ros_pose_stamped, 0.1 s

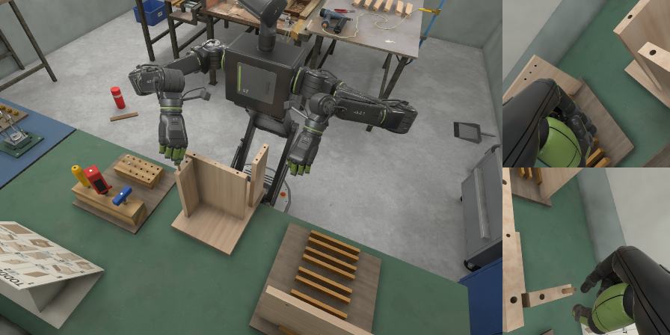R 563 -56 1133, 21 -18 -96, 69 72 2, 7, tips 15 31 124, 15 63 125, 7 43 71, -10 40 65, -21 38 58. L 404 281 1087, 1 9 -100, -98 17 0, 0, tips 21 -44 81, 18 -47 124, 6 -43 74, -9 -40 66, -22 -39 60. Base. Camera 990 355 1778, -60 -23 -77, -42 91 6
right_pose: {position: {x: 0.5634, y: -0.0561, z: 1.1330}, orientation: {x: 0.368, y: 0.919, z: -0.043, w: 0.131}}
right_gripper: {position: 0.0071}
right_thumb: {thumb_x: 0.0145, thumb_y: 0.0309, thumb_z: 0.1244}
right_index: {index_x: 0.0153, index_y: 0.0629, index_z: 0.1255}
right_middle: {middle_x: 0.0066, middle_y: 0.0429, middle_z: 0.0708}
right_ring: {ring_x: -0.0099, ring_y: 0.0401, ring_z: 0.0649}
right_little: {little_x: -0.0212, little_y: 0.0381, little_z: 0.0576}
left_pose: {position: {x: 0.4042, y: 0.2807, z: 1.0874}, orientation: {x: -0.642, y: 0.765, z: 0.031, w: 0.035}}
left_gripper: {position: 0.0000}
left_thumb: {thumb_x: 0.0214, thumb_y: -0.0437, thumb_z: 0.0808}
left_index: {index_x: 0.0176, index_y: -0.0475, index_z: 0.1245}
left_middle: {middle_x: 0.0060, middle_y: -0.0435, middle_z: 0.0743}
left_ring: {ring_x: -0.0095, ring_y: -0.0398, ring_z: 0.0662}
left_little: {little_x: -0.0222, little_y: -0.0390, little_z: 0.0600}
base: {forward: 0.0000, left: 0.0000, turn_left: 0.000}

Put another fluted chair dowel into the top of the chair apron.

right_pose: {position: {x: 0.5502, y: -0.0964, z: 1.1180}, orientation: {x: 0.369, y: 0.919, z: -0.044, w: 0.130}}
right_gripper: {position: 0.0074}
right_thumb: {thumb_x: 0.0145, thumb_y: 0.0299, thumb_z: 0.1246}
right_index: {index_x: 0.0152, index_y: 0.0624, index_z: 0.1254}
right_middle: {middle_x: 0.0066, middle_y: 0.0429, middle_z: 0.0728}
right_ring: {ring_x: -0.0099, ring_y: 0.0399, ring_z: 0.0657}
right_little: {little_x: -0.0209, little_y: 0.0381, little_z: 0.0576}
left_pose: {position: {x: 0.4041, y: 0.2803, z: 1.0875}, orientation: {x: -0.642, y: 0.765, z: 0.032, w: 0.036}}
left_thumb: {thumb_x: 0.0213, thumb_y: -0.0436, thumb_z: 0.0808}
left_index: {index_x: 0.0176, index_y: -0.0475, index_z: 0.1247}
left_middle: {middle_x: 0.0067, middle_y: -0.0436, middle_z: 0.0744}
left_ring: {ring_x: -0.0094, ring_y: -0.0398, ring_z: 0.0662}
left_little: {little_x: -0.0219, little_y: -0.0391, little_z: 0.0601}
base: {forward: -0.0001, left: 0.0000, turn_left: 0.000}
